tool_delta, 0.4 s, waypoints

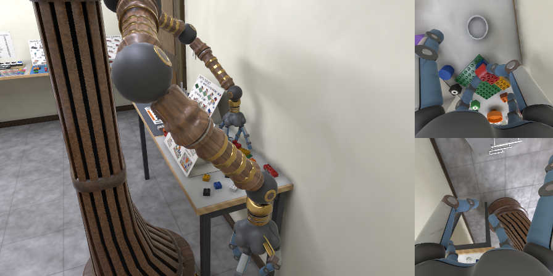R 136 746 636, 0 100 0, -85 0 52, 41, tips 0 -31 179, 146 0 157, 0 30 179, -145 0 159. L 151 805 1557, 2 100 0, 71 -1 71, 24, tips 0 21 178, 116 0 176, -1 -23 178, -117 0 177. Base. Camera 864, 0 45 89, 100 0 0

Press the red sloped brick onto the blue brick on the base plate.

R500500500500500500501t500499500i500500500m501500500r499500498 L499500505500500500485t500471480i500500500m501542469r500500500 B500500500
